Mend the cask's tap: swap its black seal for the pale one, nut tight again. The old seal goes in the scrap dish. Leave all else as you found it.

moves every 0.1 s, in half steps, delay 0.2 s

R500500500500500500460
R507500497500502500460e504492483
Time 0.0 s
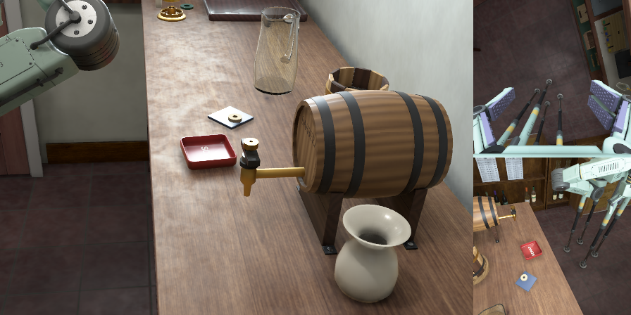C532 R376594509493599511598509481120e447576458

R518502490501506497460e508480457
R539504479503512497460e514484437
R563506469506518493464
R585508459507524491500
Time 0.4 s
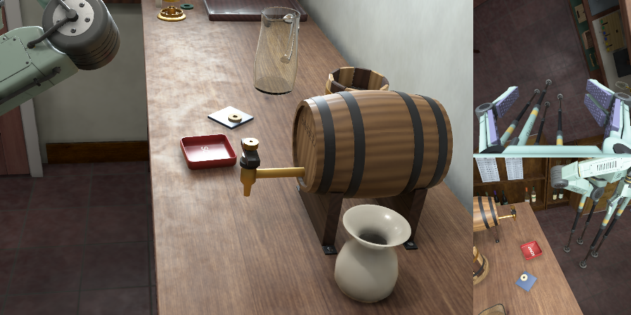C532 R379594507494599512597508479107e447575454

R597510452506528489500e522500379
R602510448506530489500e512496366
R602508448506530489500e499492359
R601510450508528488500e495508376
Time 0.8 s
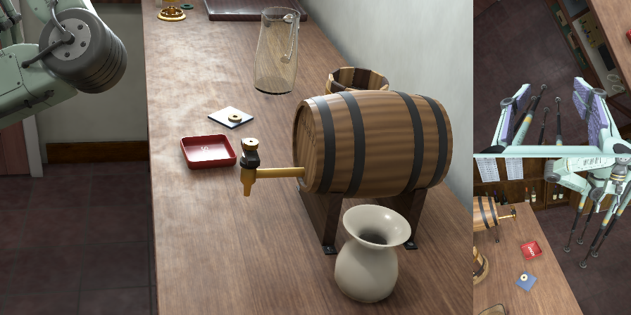C532 R396596499503599517593504462075e452575435

R602510450508530488500e485506378
R602510448506530489500e479508385
R603508447506530489500e465500382
R604510449508530488500e460504391
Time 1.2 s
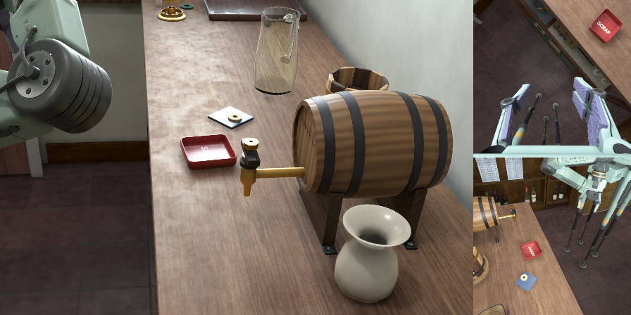C532 R417598488514597521583500444075e451576408

R602510450508530488500e466514410
R602510450508530488500e470522424
R602510450506530489500e457506425
R602508448505530487500e456502432
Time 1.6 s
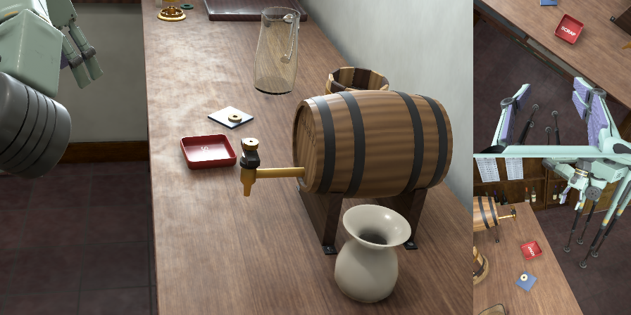C532 R438600477526594521569498427075e444578386

R602508448507530486500
R602510450508530488500
R604510449508530488500
R604508449508530488500
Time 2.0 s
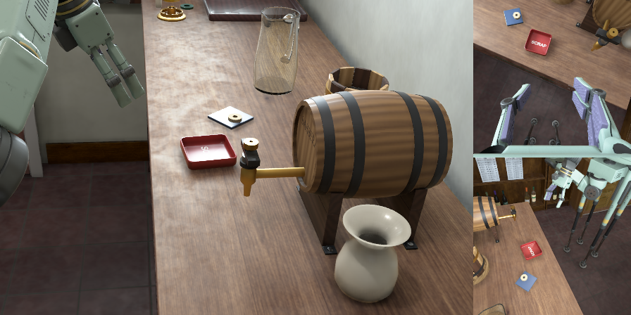C532 R459602466538591519552496415075e436580372

R601508450508530488500
R597510452508530488500
R589510458506526489500
R570506466505520491500
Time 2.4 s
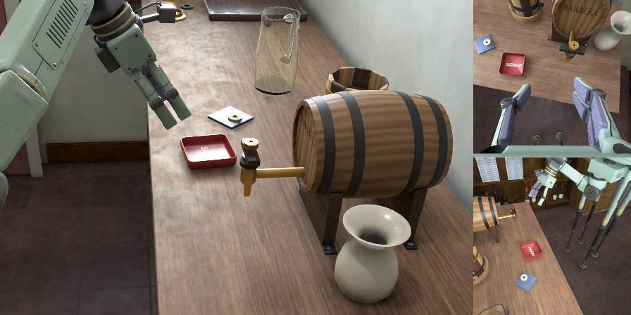C532 R480604455548586515532498405075e433585366

R547504478504514494500
R526502489502508495500
hold
hold
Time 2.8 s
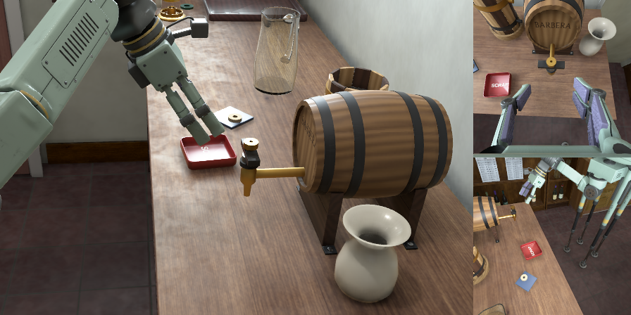C532 R493605449554583511519500402075e431587363

hold
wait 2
R508502503499500507473
R515504504497502514500
R525506509497502523500
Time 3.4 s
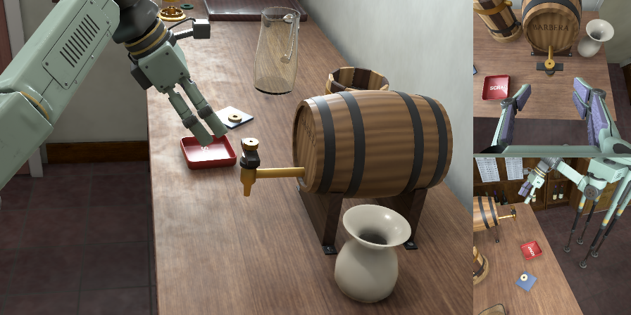C532 R494605449555583510519500402075e431588363

R533508510496502530500
R538508512493500534500
R539510514493500534500
R538508512493502534500
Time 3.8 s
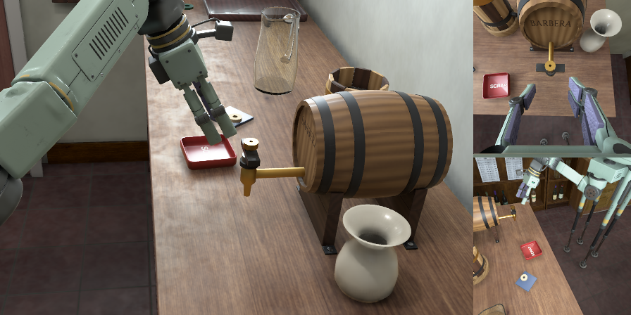C532 R499606450542590508518501402055e436585370

R537508510494502533500
R527506508495502524500
R518504507496502517500
R511502504
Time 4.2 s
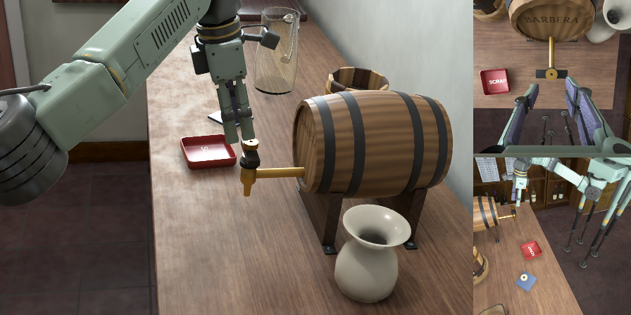C532 R506608452518598503517500401048e445583384

R505502502499500503500
hold
hold
R504506500500500504500
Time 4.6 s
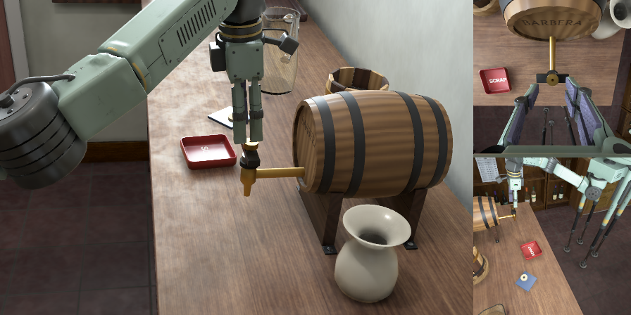C532 R509609453510599502516500401048e448582389

R509514501499500509500e506500515
R513522501498500512500e507492521
R513526501497500512500e508496523
R511524500498500510500e507504517
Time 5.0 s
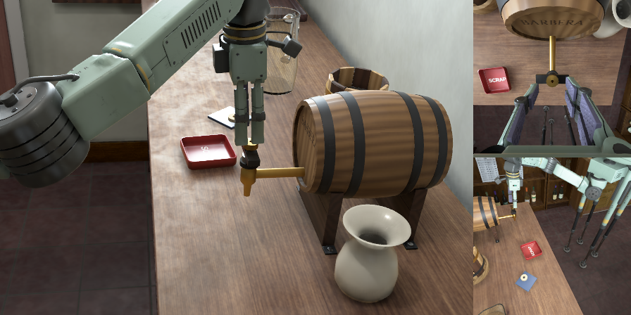C532 R510610453507600501517500401048e448583391

R507520501501500506500
R504512498
hold
hold
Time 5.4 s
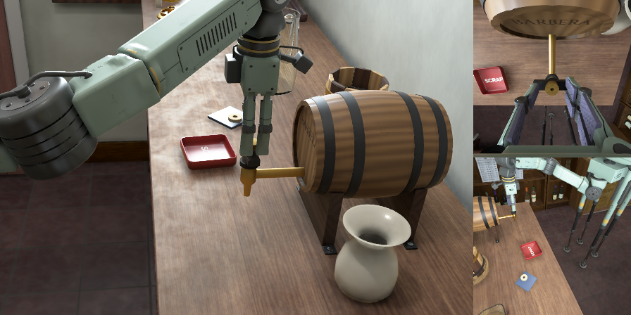C532 R512615453500600500516500401048e450583395

hold
R500500500500500500460
R500500500500500500460
R500500500500500500460
R500500500500500500460
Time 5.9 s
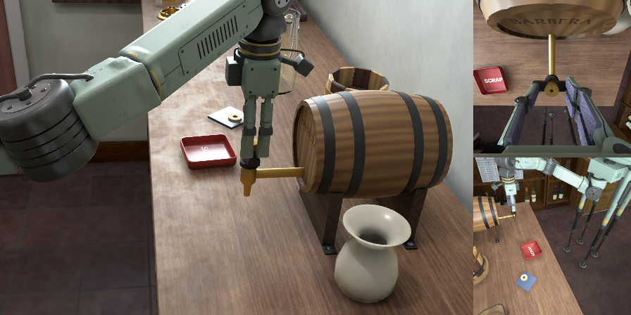C532 R512616453500600500516500401047e450583394

hold
hold
hold
hold
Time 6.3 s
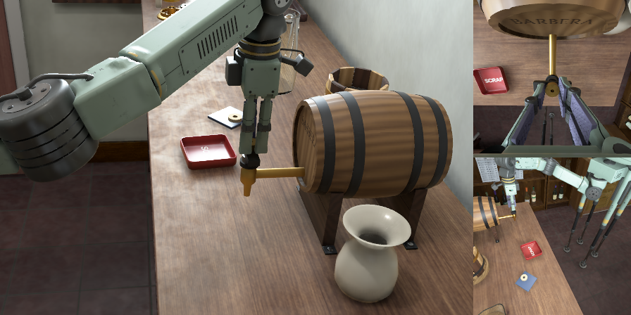C532 R512616454500600501517501401024e450583394

hold
hold
R501500497500476500500
R501500497500434500500
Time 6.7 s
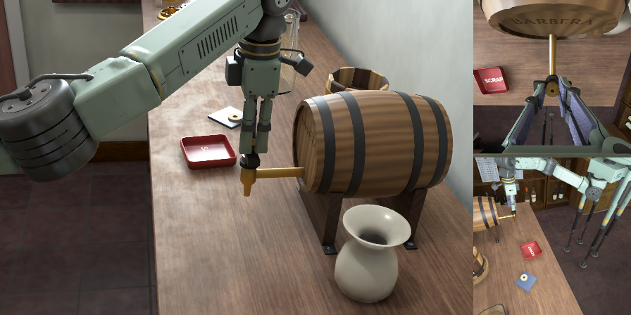C532 R512616454500600501517501401023e450583394

R501500497500402500500e498494501
R501500497499390498500
R501500497499388498500
R501500497499386498500
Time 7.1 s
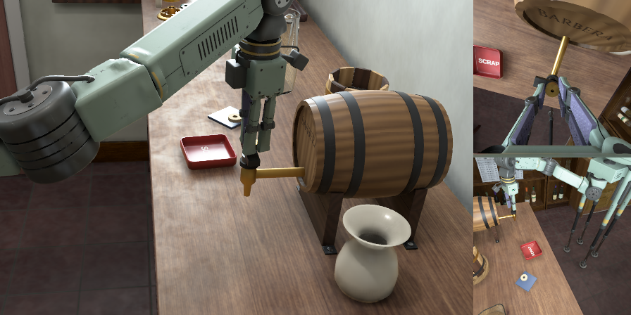C532 R512616454500600501553501415023e450583395

R501500497499386498500e502502499
R501500497499388498500e495484498
R501500497499386498500
R502500499499384498500
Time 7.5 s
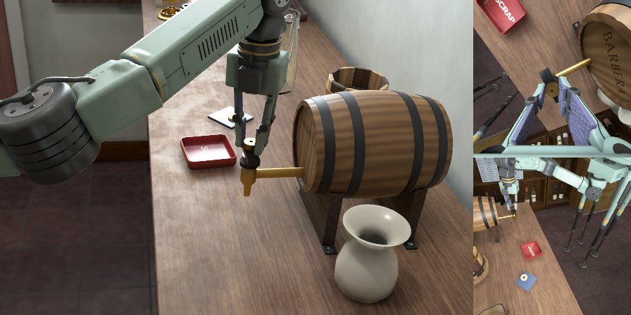C532 R512616454499600500598501479023e450584395

R502500499499388498500
R504500498502386499500
R504500498502386499500e495488498
R502500499501384497500
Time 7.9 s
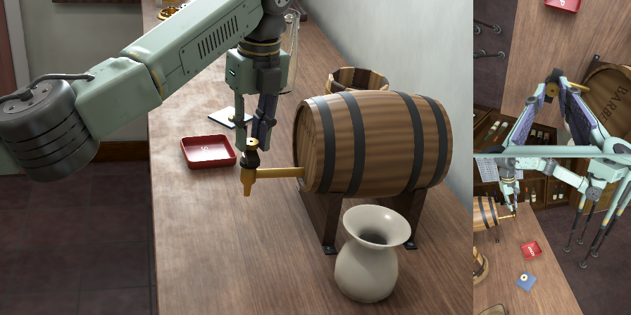C532 R512616454499600500583501555023e450584395

R502500499501386497500
R502500499502386499500
R502500499502386499500
R502500499502386499500
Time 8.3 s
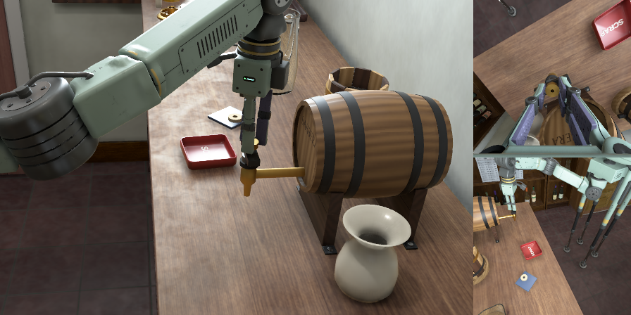C532 R512616453499600500519500598023e450583395

R503500501502410499500
R503500501502454499500
hold
hold
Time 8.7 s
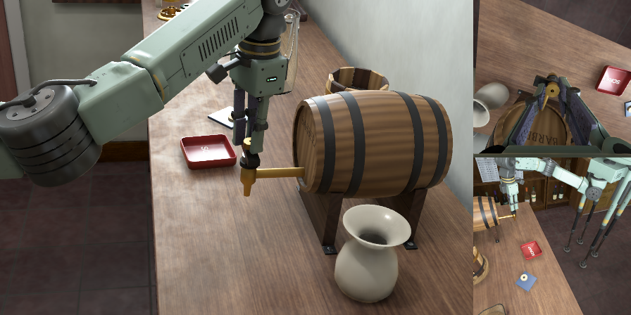C532 R512616453500600500446500584023e451585395

R500500500500500500500
hold
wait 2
R500500500500500500513
hold
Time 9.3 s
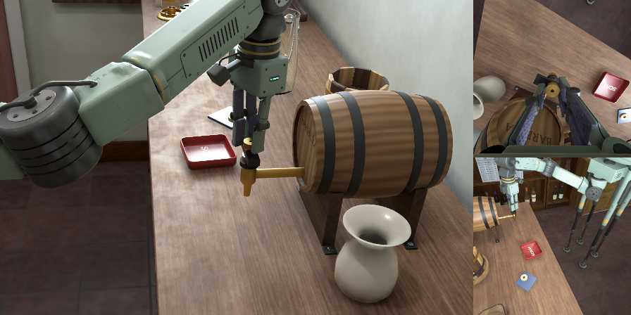C532 R512615453500600500441500581023e451585395

hold
hold
R500500500500504500500
R500500500502538499500
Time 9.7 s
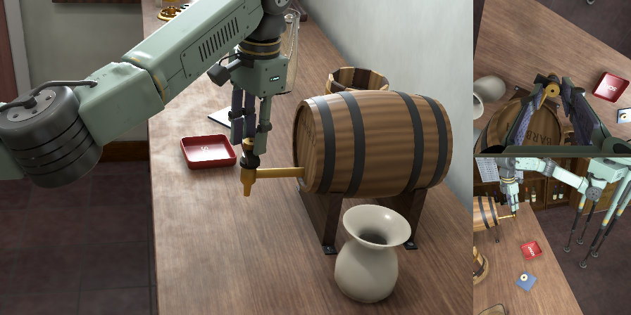C532 R512615453500600500441500581036e451585395

R501500502502582499500
R502500499500612500500
R502500499500616500500
R500500500500618500500
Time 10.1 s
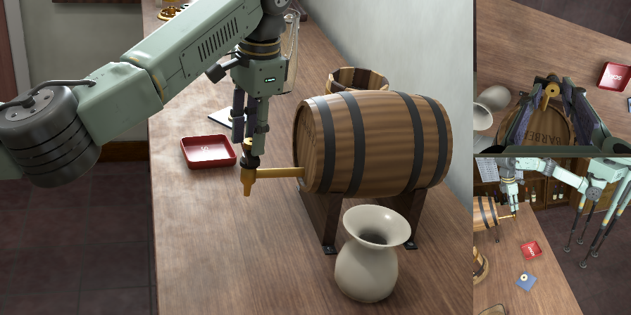C532 R512616453500600500465500594036e451585395

R500498500500616500500
R500498500500618500500
R500500500500620500500
R500500500500620500500
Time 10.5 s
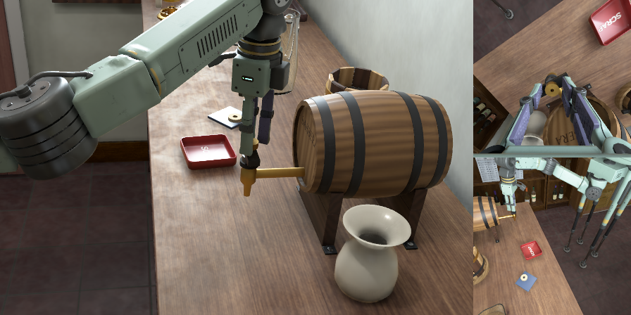C532 R512615453500600500545500589036e450582395

R500500500500618500500
R500500500502618499500
R500500500502620499500
R499500498500618500500
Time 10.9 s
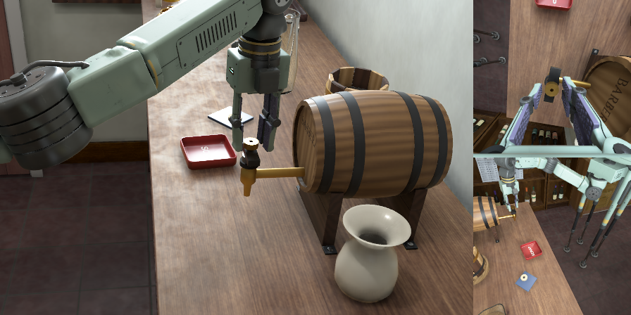C532 R512615454500600500596500527036e449579395

R500500500500618500500
R500500500500616500500
R500500500500618500500
R500500500500616500500
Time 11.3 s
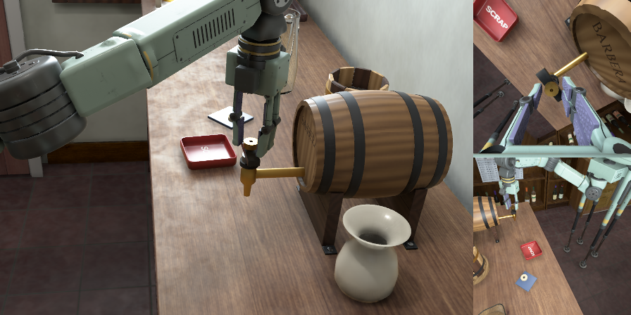C532 R512615453500600500585500447036e447576395

R500500500500616500500e496492502
R500500500500616500500e500500500
R500500500500620500500
R501500502500618500500e498498501
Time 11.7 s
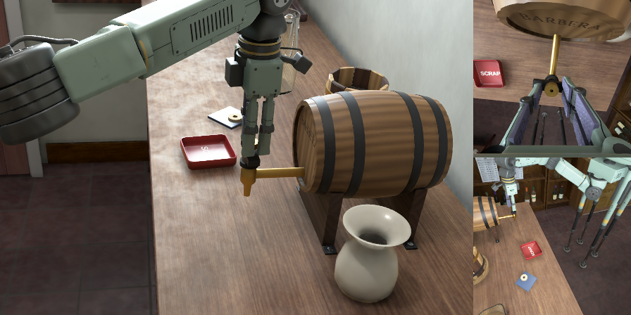C532 R512615453500600500518500402036e446572395

R500498500500616500500e500502500
R500500500500618500500
R500500500500618500500e501502497
R498500501500616500500
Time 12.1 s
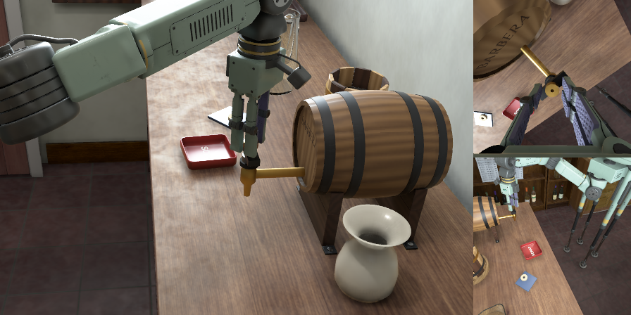C532 R512615454500600500439500421036e446572395

R500502500500618500500
R502500499500618500500
R500498500500614500500
R500498500500578500500
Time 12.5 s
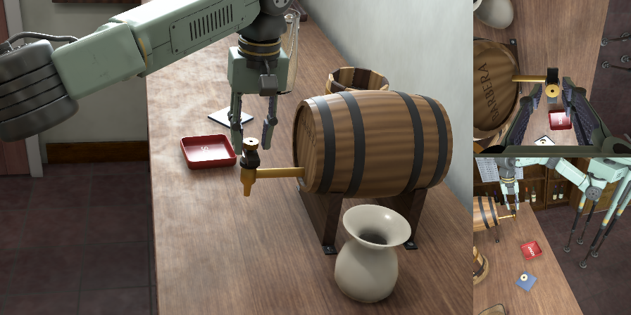C532 R512616453500600500400500492036e445571395

R500500500500534500500e500500500
hold
R500502500500500500486
hold
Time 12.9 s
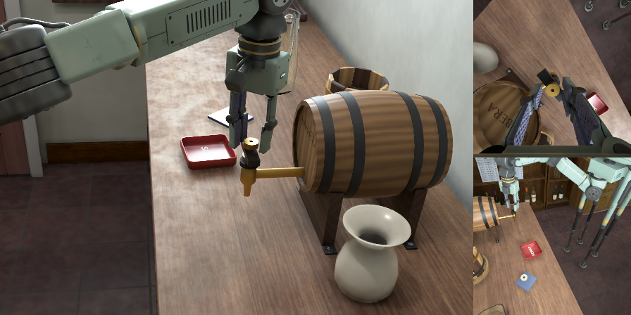C532 R512615454500600500412500547036e444568396

hold
hold
R500500500500498500500
R500500500500462500497
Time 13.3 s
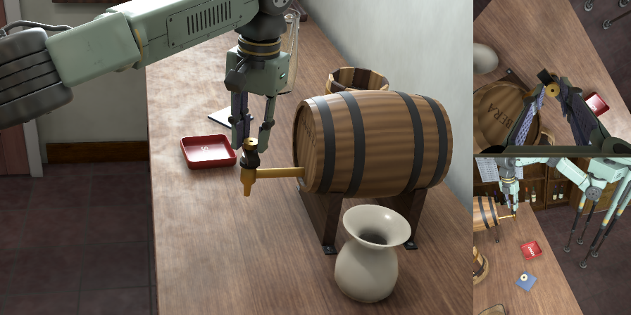C532 R512616454500600500412500547024e444568396

R500500500500418500500
R500500500500390500500
R500500500500386500500
R500500500500382500500
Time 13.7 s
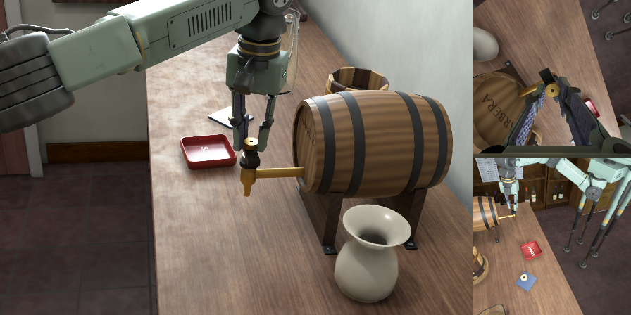C532 R512616454500600500402500521023e445570396

R500500500500384500500
R500500500500380500500
R502500499500382500500
R502500499500380500500
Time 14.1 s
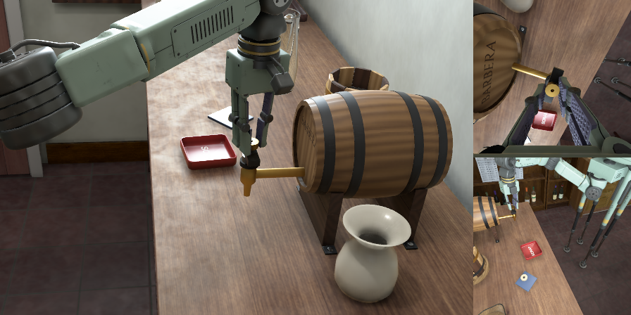C532 R512616454500600500418500443023e446574395

R501500497500384500500
R501498497500384500500
R502498499500382500500
R502498499500382500500
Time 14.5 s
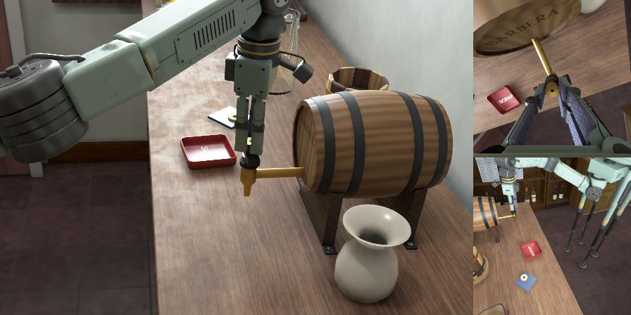C532 R512616454500600500487500401023e448578395

R502500499500382500500
R502498499502382499500
R502498499502384499500
R502500499500384500500
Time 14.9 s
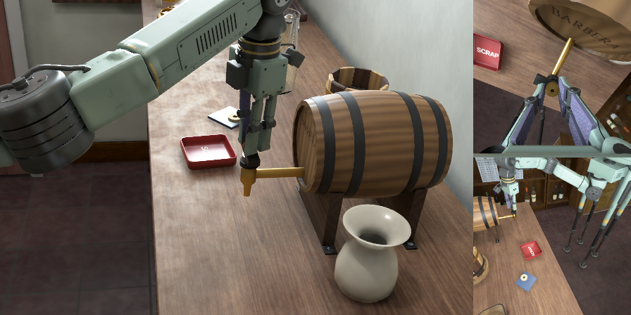C532 R512615454500600500565500424023e449581395

R502500499500382500500e501500502
R502500499500382500500
R502500499502382499500
R502500499502384499500
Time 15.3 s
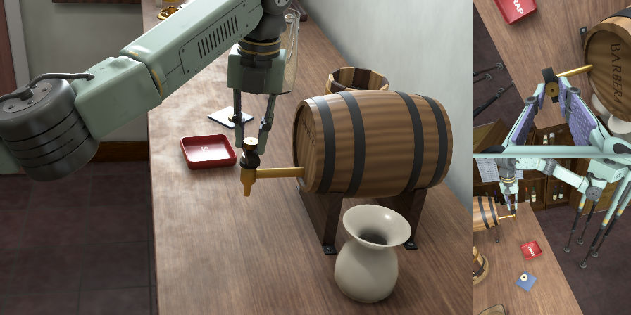C532 R512615454499600500600500496023e450583395

R502498499500382500500e501502502
R502500499500384500500e494484501
R502500499500384500500
R502500499500384500500
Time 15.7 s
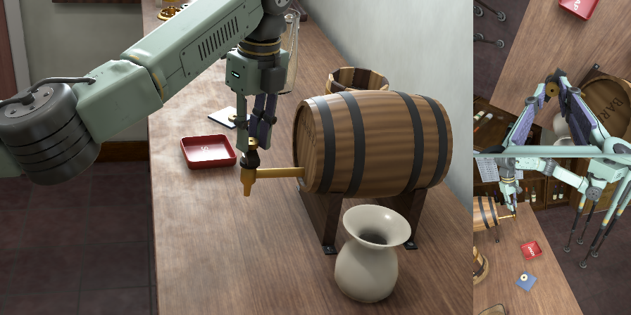C532 R512615453499600500570500572023e451584395

R502500499502382499500
R502500499502380499500
R500500500500384500500
R500500500499422498500
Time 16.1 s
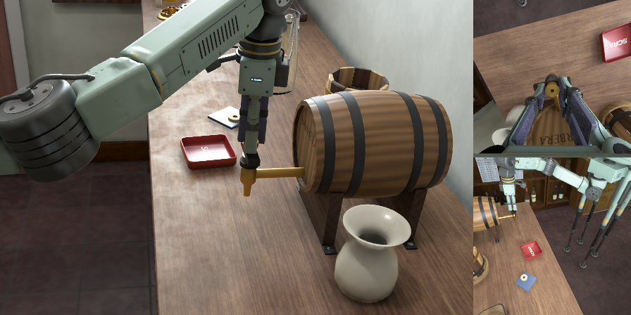C532 R512615453499600500495500600023e450584395

R500500500500464500500
R500500500500492500500
hold
R500500500500500500513
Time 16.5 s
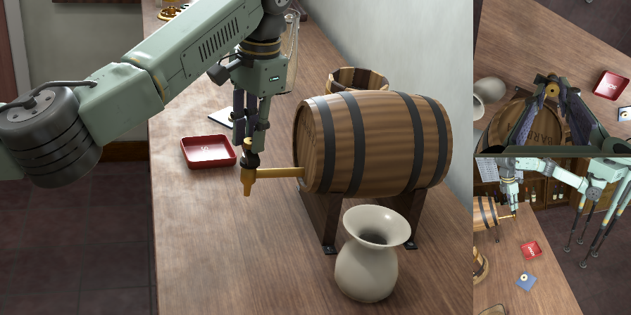C532 R512615453500600500442500581023e451585395

hold
hold
hold
R500500500500504500500
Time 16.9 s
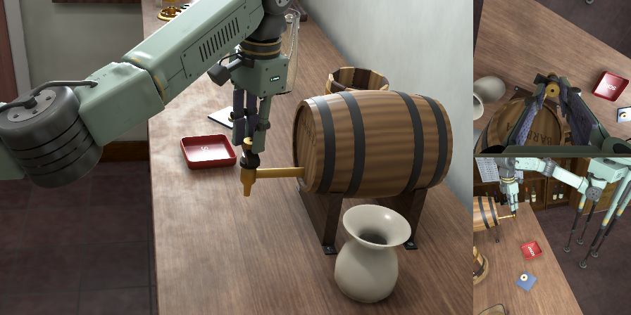C532 R512615453500600500441500581027e451585395

R500500500500538500500
R500500500500582500500
R500498500500610500500
R500498500500614500500
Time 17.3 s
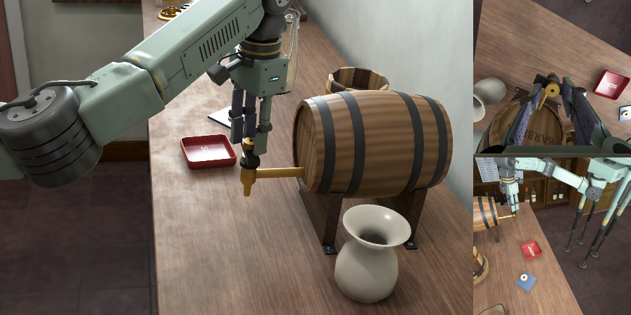C532 R512615453500600500449500586036e451585395

R500500500500616500500
R500500500500616500500
R500500500500618500500
R500500500500618500500
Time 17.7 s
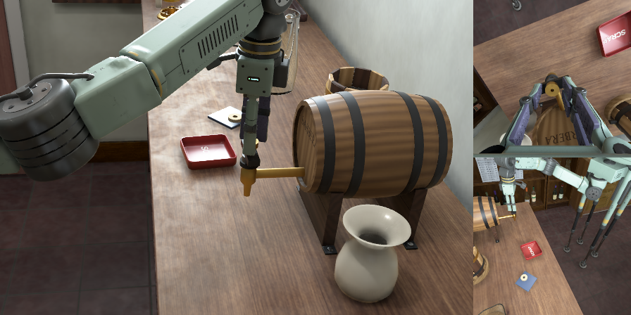C532 R512615453500600500526500597036e450583395

R500500500500618500500
R500500500500618500500
R500500500500618500500
R502500499500618500500
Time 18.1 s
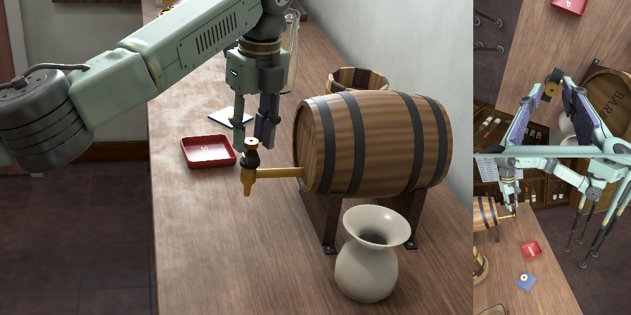C532 R512615454500600500589500546036e449580395

R500500500500616500500
R500500500500618500500
R500498500500616500500
R500500500500618500500e488474503
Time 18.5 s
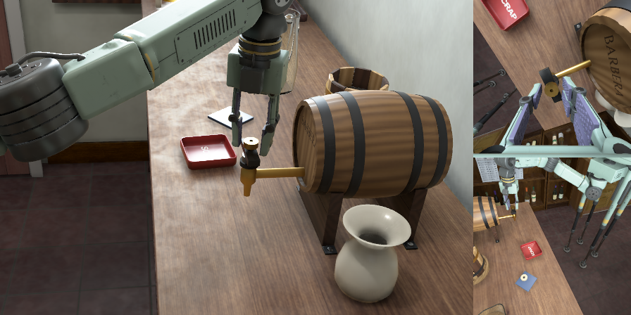C532 R512615453500600500593500464036e448577395

R500500500500616500500e490482502
R500500500500616500500e497498499
R500500500500618500500
R500500500500616500500e498496501
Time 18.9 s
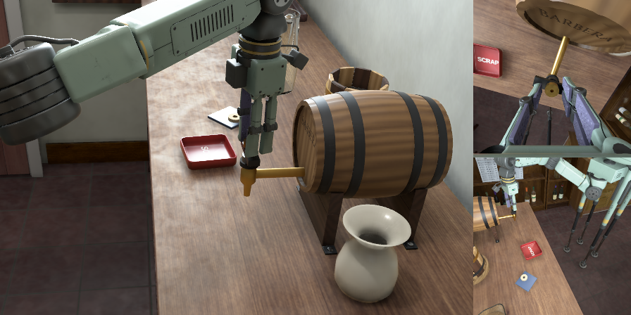C532 R512615454500600500537500407036e446572395

R500498500500618500500e500502500
R500500500500618500500
R500500500500616500500e502502499
R500500500500618500500e502502499
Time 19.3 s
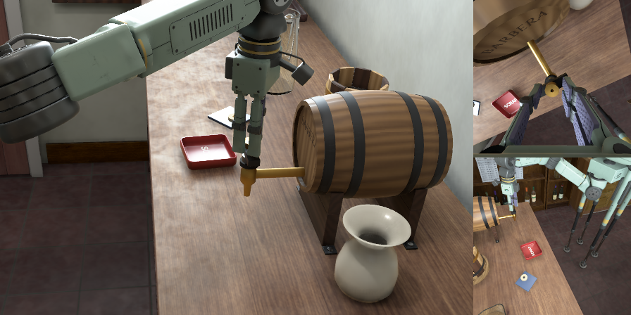C532 R512615453500600500456500410036e445572395

R500502500500616500500
R500500500500616500500e502502499
R498498501500616500500
R500502500500614500500
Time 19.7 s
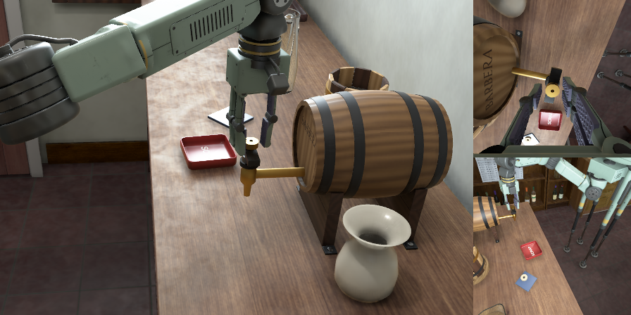C532 R513615453500600500404500472036e445572395

R502500499500582500500
R500500500500534500500
R500500500
R500500500500500500485
